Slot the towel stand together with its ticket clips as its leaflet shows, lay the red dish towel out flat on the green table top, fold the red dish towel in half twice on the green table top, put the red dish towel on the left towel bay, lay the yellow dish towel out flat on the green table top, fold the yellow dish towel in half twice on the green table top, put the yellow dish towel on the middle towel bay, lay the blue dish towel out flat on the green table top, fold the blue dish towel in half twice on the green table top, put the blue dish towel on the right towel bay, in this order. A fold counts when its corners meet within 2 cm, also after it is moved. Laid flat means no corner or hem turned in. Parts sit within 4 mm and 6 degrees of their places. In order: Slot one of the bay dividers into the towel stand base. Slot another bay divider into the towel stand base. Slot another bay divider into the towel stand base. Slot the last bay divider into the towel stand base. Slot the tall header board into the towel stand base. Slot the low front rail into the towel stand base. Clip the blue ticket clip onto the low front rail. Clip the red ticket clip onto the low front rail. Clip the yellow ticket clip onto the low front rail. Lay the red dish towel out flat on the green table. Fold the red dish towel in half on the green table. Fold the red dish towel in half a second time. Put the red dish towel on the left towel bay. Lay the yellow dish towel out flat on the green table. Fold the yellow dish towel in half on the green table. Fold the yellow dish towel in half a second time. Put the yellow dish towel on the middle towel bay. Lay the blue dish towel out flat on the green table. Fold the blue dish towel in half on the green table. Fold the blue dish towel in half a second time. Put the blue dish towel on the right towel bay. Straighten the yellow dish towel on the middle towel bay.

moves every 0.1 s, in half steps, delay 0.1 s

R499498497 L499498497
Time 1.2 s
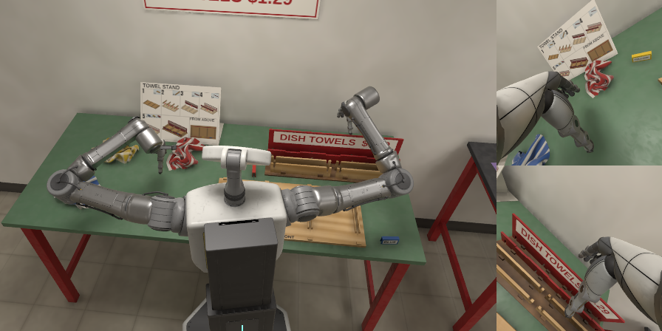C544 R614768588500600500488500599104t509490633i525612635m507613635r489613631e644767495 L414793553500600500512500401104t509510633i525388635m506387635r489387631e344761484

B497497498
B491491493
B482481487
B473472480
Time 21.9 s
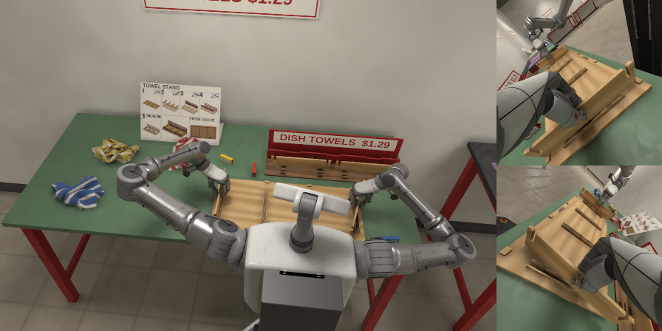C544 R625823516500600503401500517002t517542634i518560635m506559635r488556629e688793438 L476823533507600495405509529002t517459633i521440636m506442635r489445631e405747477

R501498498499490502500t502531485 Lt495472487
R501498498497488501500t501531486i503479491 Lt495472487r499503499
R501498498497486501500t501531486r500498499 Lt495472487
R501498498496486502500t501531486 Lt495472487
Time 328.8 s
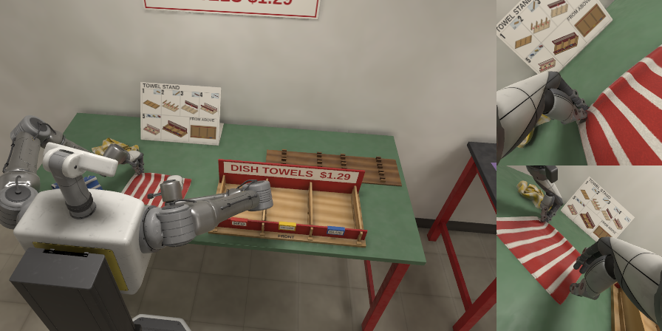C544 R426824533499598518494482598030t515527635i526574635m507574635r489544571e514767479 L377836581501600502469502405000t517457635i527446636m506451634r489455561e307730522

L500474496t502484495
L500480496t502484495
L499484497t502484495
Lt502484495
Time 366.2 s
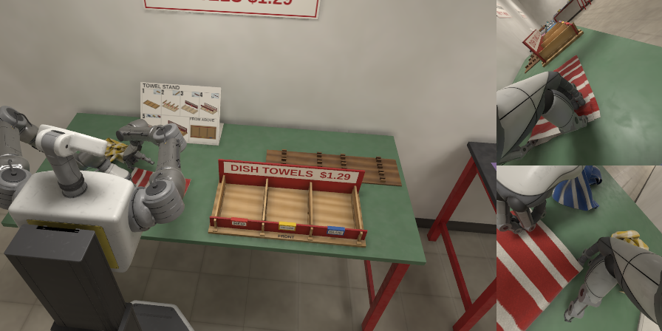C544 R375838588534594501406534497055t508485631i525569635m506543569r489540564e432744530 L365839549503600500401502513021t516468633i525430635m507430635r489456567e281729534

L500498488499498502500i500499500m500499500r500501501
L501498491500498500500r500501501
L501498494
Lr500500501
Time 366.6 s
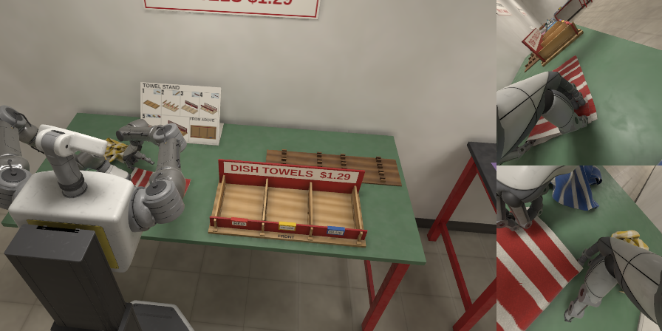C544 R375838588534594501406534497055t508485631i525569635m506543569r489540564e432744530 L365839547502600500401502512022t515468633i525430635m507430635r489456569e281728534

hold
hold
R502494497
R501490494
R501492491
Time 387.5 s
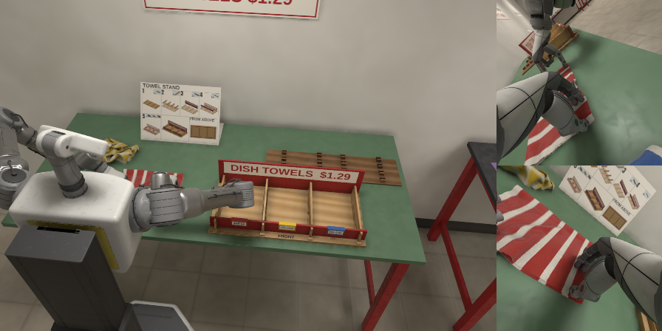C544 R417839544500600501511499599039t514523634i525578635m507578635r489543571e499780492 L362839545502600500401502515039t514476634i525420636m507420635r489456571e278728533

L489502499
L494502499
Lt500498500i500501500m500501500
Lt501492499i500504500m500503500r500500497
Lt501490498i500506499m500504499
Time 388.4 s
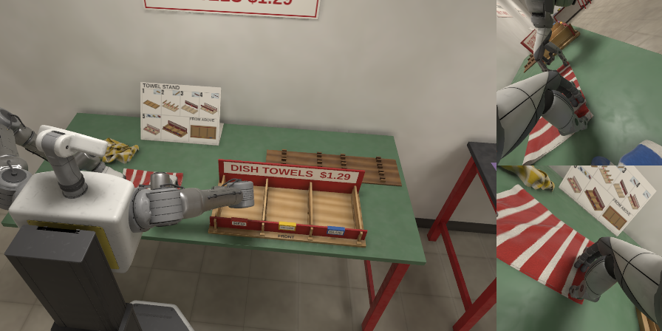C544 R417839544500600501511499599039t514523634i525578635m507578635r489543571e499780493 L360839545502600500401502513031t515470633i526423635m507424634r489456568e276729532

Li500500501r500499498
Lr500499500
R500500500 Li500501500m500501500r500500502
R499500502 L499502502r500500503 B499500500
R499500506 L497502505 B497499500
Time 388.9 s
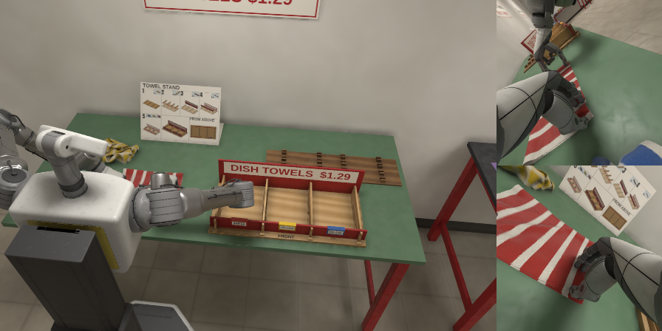C544 R417839545500600501511499599039t514523634i525578635m507578635r489543571e499780493 L360839545502600500401502513030t515471633i525424635m507424635r489456566e276729532

R498500508 L498502508r500500502 B495498500
R498500508 L498502508500498500500t499503500 B494498500
R499500511 L497502510r500501502 B494498500
R497500514 L497502514 B493498500
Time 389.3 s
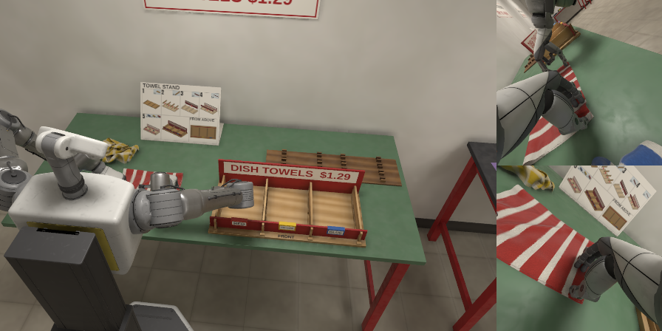C544 R417839545500600501511499599039t514523634i525578635m507578635r489543571e499780492 L360839545502600500401502513030t515471633i525425635m507425635r489456568e277729530

R496500519e492492514 L496502519 B491497500
R496500519e492492514 L495502520t500501501 B490496500
R497500521e490494513 L494502522 B489496500
R496500523t500499500 L494502522 B488496500
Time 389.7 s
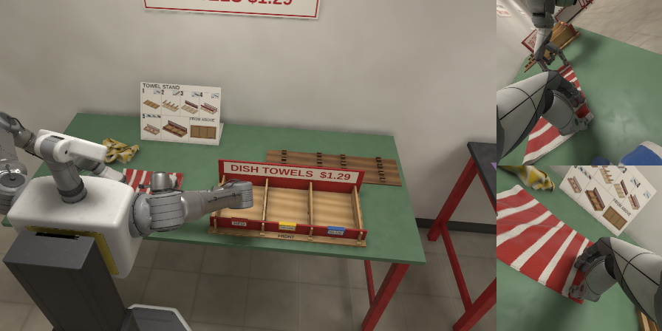C544 R417839545500600501511499599039t514523634i525578635m507578635r489543571e498778490 L360839545503600499401503512031t515472633i526425635m507425635r489457570e278729527

R495500525 L495502525 B488496500
R495500525 L494502527 B487496500
R496500528 L495502529 B486495500
R495500529 L493502528 B485495499
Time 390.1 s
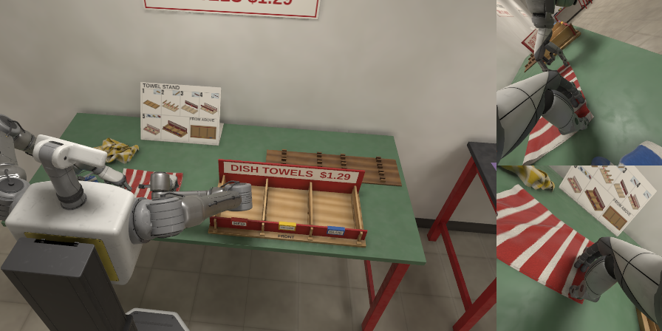C544 R417839545500600501511499599039t514523634i525578635m507578635r489543571e497778487 L360839545502600499401502512031t515472634i526425635m507425635r489457570e281729522

R495500529 L495502529 B485495499
R495500529 L494502531 B485495500
R494500531e485492519 L493502533 B484494500
R495500534e485490519 L495502534 B484494500
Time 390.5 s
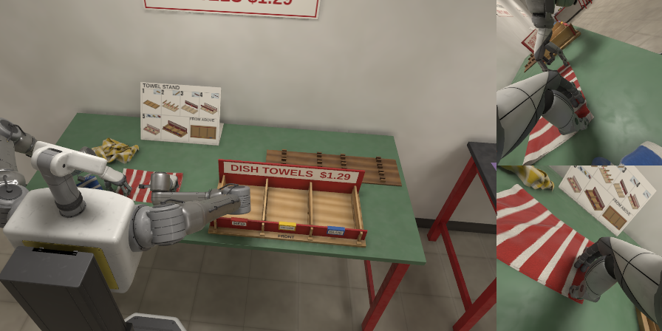C544 R417839545500600501511499599039t514523634i525578635m507578635r489543571e495777483 L360839545502600499401502512031t515472634i526425635m507425635r489457570e284729516

R496500532e484494516 L496502532 B484495500
R496500532e482496515 L496502532 B484495500
R493500533e482496515 L493502533 B484494500
R494500531 L493502533 B484494500
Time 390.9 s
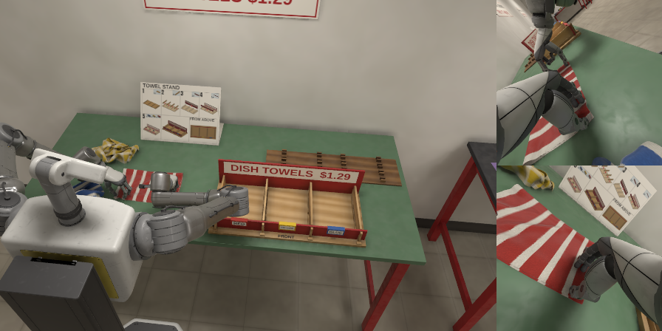C544 R417839545500600501511499599040t514523634i525578635m507578635r489543571e494775480 L360839545502600499401502512031t515472634i526425635m507425635r489457570e288730510

R495500529 L494502531 B484495500
R495500529 L494502531 B485495500
R495500529 L495502529 B485495500
R495500529 L496502528 B486495500
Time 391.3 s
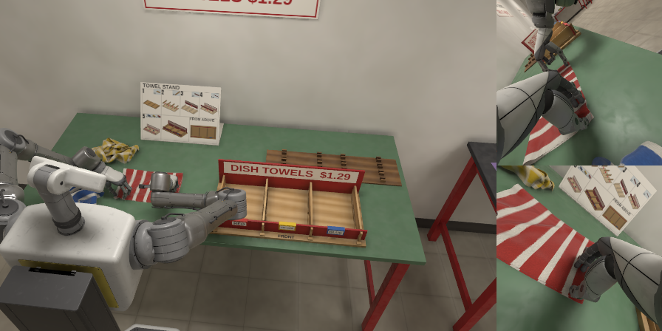C544 R417839545500600501511499599039t514523634i525578635m507578635r489543571e492774476 L360839545502600499401502512031t515472634i526425635m507425635r489457570e292731504

R496500528 L496502528 B486495499
R495500525t500500501 L495502525 B487496499
R497500521 L496502523 B488496500
R497500521 L497502521 B489496500
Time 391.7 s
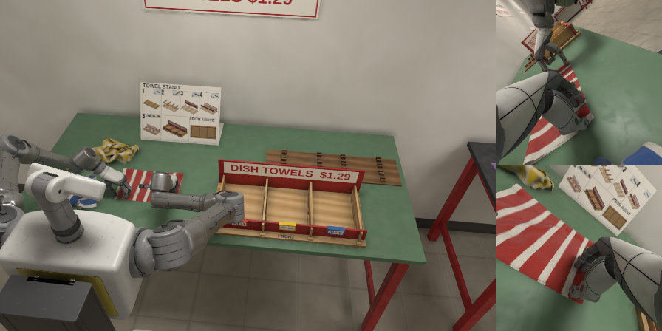C544 R417839545500600501511499599039t514523634i525578635m507578635r489543571e489774472 L360839545502600499401502513032t515473634i526425635m507425635r489457570e296733499

R498500520e486492513 L496502519 B490496500
R497502517 L497502517 B491497500
R498502515t500499500 L498502515 B492497500
R499500513 L498502512 B493498500
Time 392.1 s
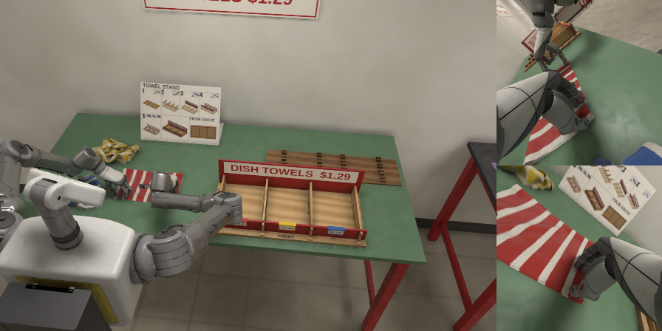C544 R417839545500600501511499599039t514523635i525578635m507578635r489543571e488772469 L361839545502600500401502513032t515473634i526425635m507425635r489457570e299735495

R499502509t500499499 L499502511 B494498500
R499502506 L499502506 B495499500
R500500504 L500502504 B497499500
R501500503 B498499500
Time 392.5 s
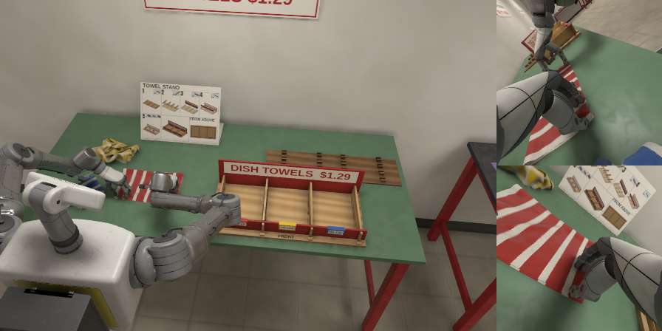C544 R418839545500600501511499599039t514523634i525578635m507578635r489543571e487772467 L361839545502600500401502513032t515473634i526425635m507425635r489457570e301736493

hold
hold
hold
R501498498 L501498498t498510500i499491500m500492500
Lm500491500
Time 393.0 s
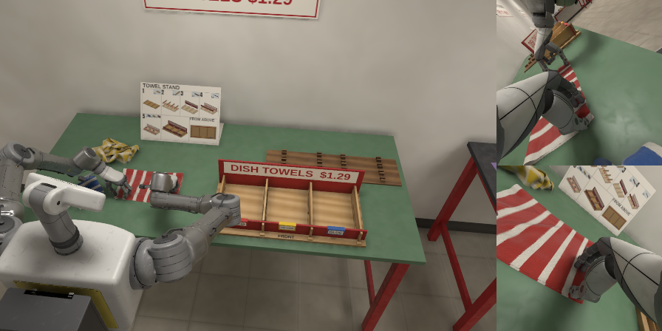C544 R418839545500600501511499599040t514523634i525578635m507578635r489543571e486772467 L361839545502600500401502512032t515473634i526425635m507425635r489457570e302736493

Rt500500501
hold
hold
hold
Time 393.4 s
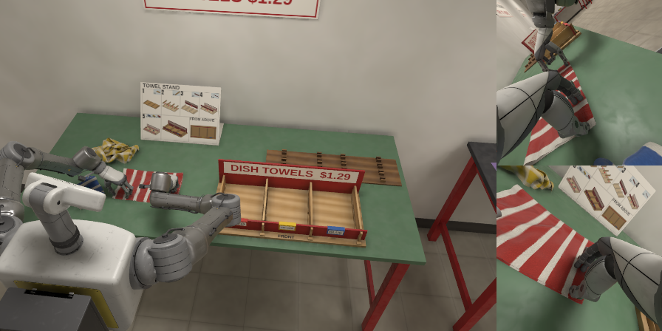C544 R418839545500600501511499599039t514523635i525578635m507578635r489543571e487772467 L361839546502600500401502513049t513482634i525416635m507416635r489457570e302736493

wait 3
R501500498500498500500 L500500493500498500500
R501502498500494500500 L501502487500494500500
R502504497500490500500t500500499 L501504475502490501500
R503504495502482501500 L502504460500484500500
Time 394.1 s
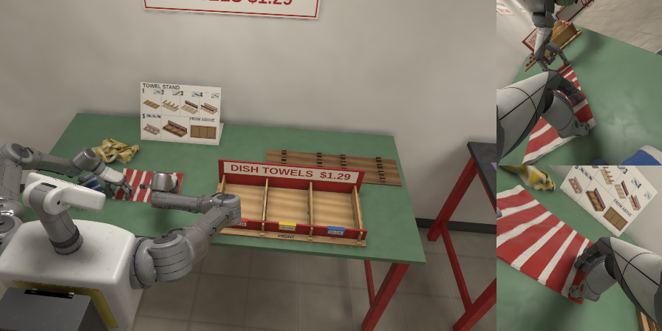C544 R417839545500600501508499600039t514523635i525578635m507578635r489543571e487772467 L361839544502600500400502510050t513482634i524416635m507416635r489457570e301735492

R504502493502476501500 L505502447500478500500
R506502494502474501500 L507502439500474500500
R506504494500472500500 L509504436500472500500
R504504493500470500500t500498501 L512502435498470499500
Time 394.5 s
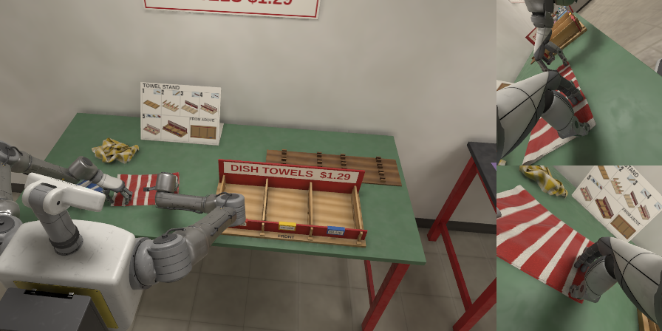C544 R418839544500600501492499600038t514524633i525578635m507578635r489543571e491770466 L362839534501600501400501493050t513482634i524416635m507416635r489457570e292731489

R504504493502470501500 L516502436499470497500
R506502494502472501500m500501501 L521504438501472498500
R507504495500472500500t499496501 L525504440500472500500
R506504497500470500500 L527504441498472499500
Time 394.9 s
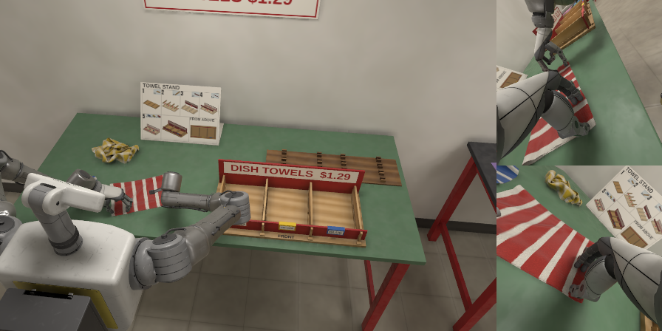C544 R418839543500600502473498596038t514525634i525578635m507579635r489543571e495767466 L365839522502600501403502474050t513482634i524416635m507416635r489457570e284731484

R506504497500470500500 L530502443498472499500
R509504496500472500500 L535504446500470500500
R510502499502472501500t499496501 L540504447500470500500
R510504499502470501500m501500500 L543504449501472498500
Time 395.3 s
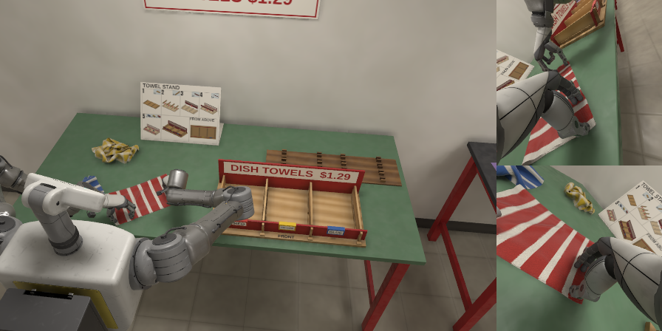C544 R419839543500600501451499587039t514523634i525578635m507579636r489543571e498762467 L372839510501600501412502452050t513482634i524416635m507416635r489457570e282735483

R512504500500472500500 L542504455501472498500
R510504499499474502500 L539504460500474500500
R509502501499478502500t500497500 L535504467500480500500
R507502500502486501500m499500500 L526504475500486500500
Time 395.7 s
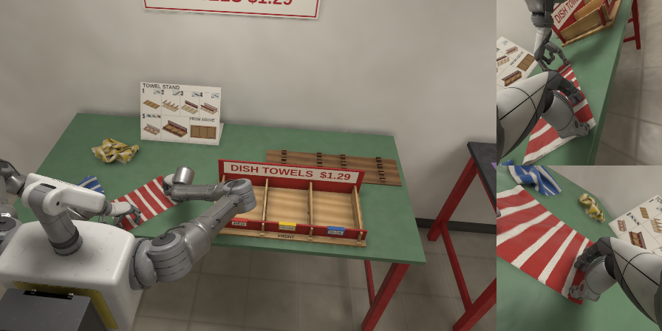C544 R420839543499600501435499576040t514522635i525578635m507579636r489543571e499755469 L381839502501600502423502436050t513482634i524416635m507416635r489457570e285743483

R505502499502492501500 L515504486501492498500
R504502498t500499500
L503504495500498500500
hold
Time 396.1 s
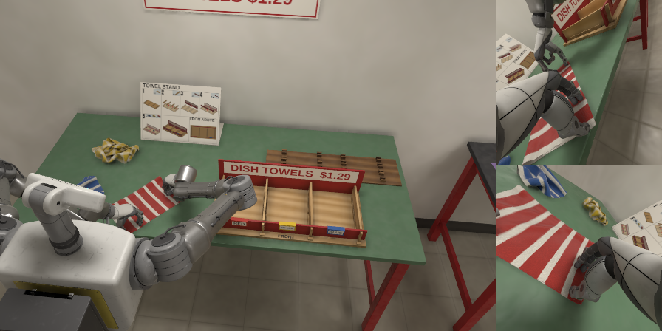C544 R421839543498600501431498572041t514522634i525578635m507579636r489543571e498752470 L383839500501600502426502432050t513482634i524416635m507416635r489457570e287746484

Rt500499500
hold
R503502499500496500500 L506504494501498498500
R505504499500492500500 L513504489501492498500
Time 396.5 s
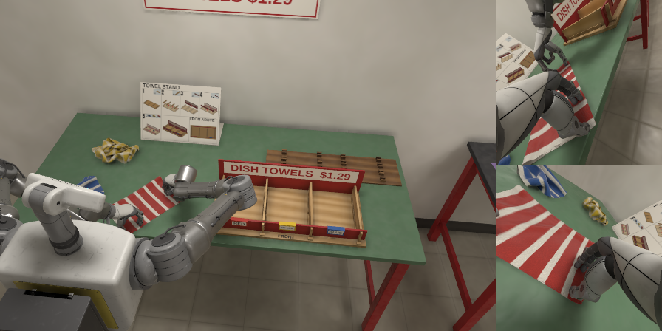C544 R421839543498600501431498572041t514522634i525578635m507579636r489543571e498752470 L384839499501600502427502432050t513482634i524416635m507416635r489457570e287746484

R505504499501486498500t500499500 L527504481498486499500
R509502501501480498500t500499500m501500499 L540504474498478499500
R509504501502474501500t500499500 L551502471500474500500
R512504502500472500500 L556502470500472500500
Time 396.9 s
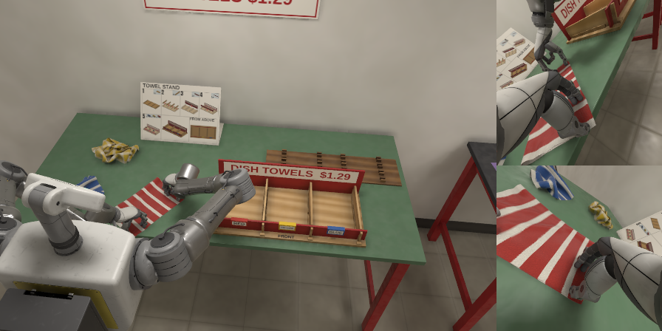C544 R422839543499600501423499563040t514523634i525578635m507579635r489543571e497746472 L390839496502600501436502424050t513482634i524416635m507416635r489457570e292751485

R512502502500470500500t500499500 L562504473500470500500
R511500504500470500500m499500501 L562504476500470500500m500500501
R507500500500470500500t500498501 L566502478500470500500
R499500495500512500500 L480498507500512500500
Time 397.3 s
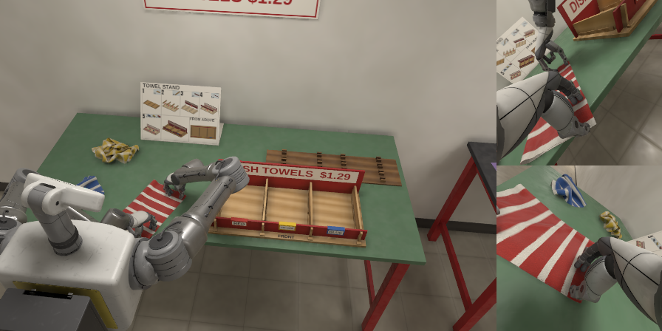C544 R424839545499600501411499546039t514523633i525578635m507579635r489543571e491738477 L403839491502600502454503411051t513483634i524416635m507416635r489457570e305762487

hold
L466500508
hold
hold
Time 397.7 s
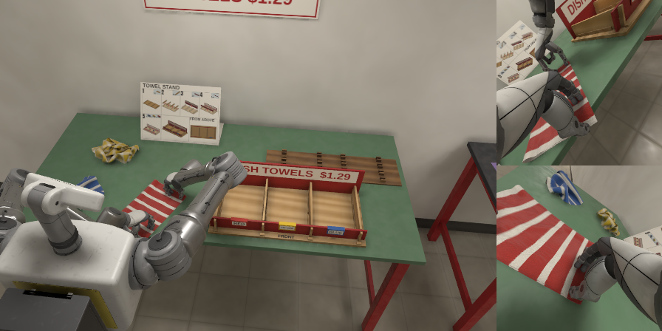C544 R423839545499600501415499553041t514521634i525578635m506578635r489543571e489734478 L398839492503600502447503416051t513483634i525415635m507416636r489457570e301761486

Re511524493 Le508490507
hold
hold
Rm501500500
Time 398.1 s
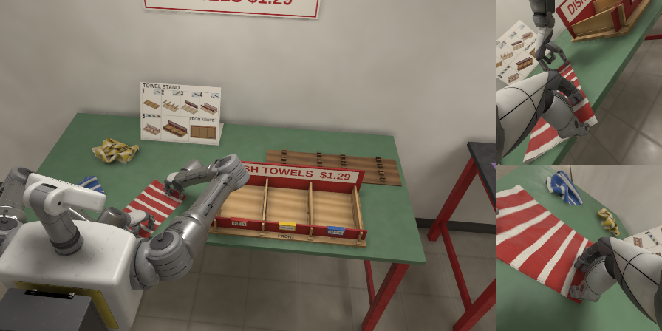C544 R424839544499600501415499552040t514522634i525578635m506579635r489543571e490736477 L398839492502600502447503415050t513483634i524416635m507416635r489457570e301760487

R500500496502498501500t500500501 L502502497499498502500
R500502496501494503500t500501500 L509502496499494502500
R502502497501490503500 L521502491499490502500
R504504498502484501500 L535504488501484503500
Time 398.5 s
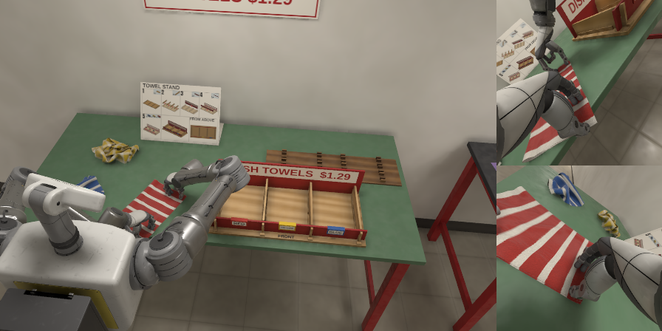C544 R424839544498600501413498550040t514522635i525578635m507578635r489543571e491737477 L399839492502600502449502414050t513483634i524416635m507416635r489457570e303760487

R505504499500478500500m499500500 L547504486501478503500
R507502500499474502500 L556504486499476502500m500499500
R507502500501472503500 L561504486500474500500
R508502502502472501500t500498500 L562504489500474500500
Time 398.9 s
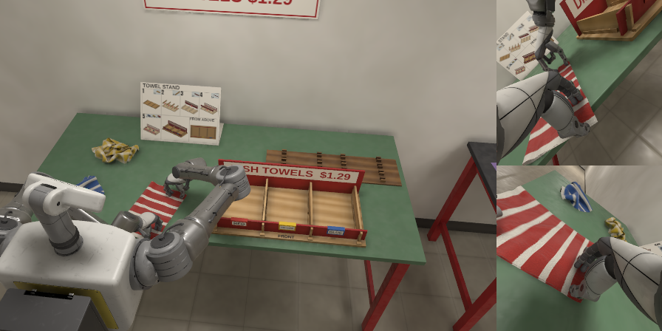C544 R425839545498600501407498535038t514525634i525578635m507578635r489543571e493745475 L410839490501600502464502407050t513483634i524416635m507417635r489457570e315767488

R508502502500474500500 L561502491499474502500
R506502501500476500500 L555502492499476502500
R506502501500480500500t499497501 L544504495500480500500
R502502501500486500500t499496501 L532502497500486500500
